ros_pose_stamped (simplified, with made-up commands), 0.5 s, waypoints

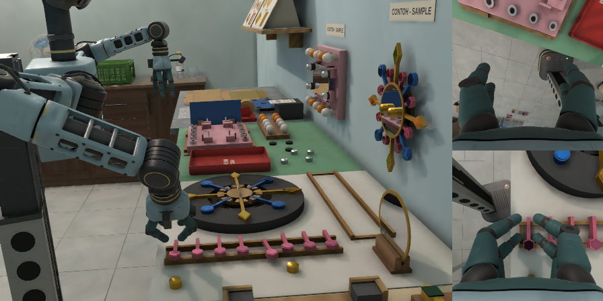R 218 -396 62, 16 52 -84, 96 -29 0, 17, tips 19 -17 131, 19 16 131, -19 17 131, -19 -17 131. L 382 394 227, 0 0 -100, 0 -100 0, 112, tips 19 66 131, 19 -66 131, -19 -66 131, -19 66 131. Base. Camera 53 -1240 488, 31 90 -29, 94 -34 -4
right_pose: {position: {x: 0.2177, y: -0.3961, z: 0.0621}, orientation: {x: -0.769, y: -0.572, z: -0.230, w: 0.169}}
right_gripper: {position: 0.0166}
right_thumb: {thumb_x: 0.0186, thumb_y: -0.0165, thumb_z: 0.1311}
right_index: {index_x: 0.0186, index_y: 0.0163, index_z: 0.1313}
right_middle: {middle_x: -0.0186, middle_y: 0.0168, middle_z: 0.1308}
right_ring: {ring_x: -0.0186, ring_y: -0.0167, ring_z: 0.1311}
left_pose: {position: {x: 0.3821, y: 0.3941, z: 0.2273}, orientation: {x: 1.000, y: -0.001, z: -0.001, w: 0.000}}
left_gripper: {position: 0.1117}
left_thumb: {thumb_x: 0.0186, thumb_y: 0.0661, thumb_z: 0.1310}
left_index: {index_x: 0.0186, index_y: -0.0661, index_z: 0.1310}
left_middle: {middle_x: -0.0186, middle_y: -0.0661, middle_z: 0.1310}
left_ring: {ring_x: -0.0186, ring_y: 0.0661, ring_z: 0.1310}
base: {forward: 0.0000, left: 0.0000, turn_left: 0.000}

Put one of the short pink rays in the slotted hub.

right_pose: {position: {x: 0.2195, y: -0.3948, z: 0.0475}, orientation: {x: -0.768, y: -0.574, z: -0.228, w: 0.169}}
right_gripper: {position: 0.0162}
right_thumb: {thumb_x: 0.0186, thumb_y: -0.0167, thumb_z: 0.1312}
right_index: {index_x: 0.0186, index_y: 0.0164, index_z: 0.1312}
right_middle: {middle_x: -0.0186, middle_y: 0.0171, middle_z: 0.1308}
right_ring: {ring_x: -0.0186, ring_y: -0.0168, ring_z: 0.1310}
left_pose: {position: {x: 0.3821, y: 0.3940, z: 0.2273}, orientation: {x: 1.000, y: -0.001, z: 0.000, w: 0.000}}
base: {forward: 0.0000, left: 0.0001, turn_left: 0.000}
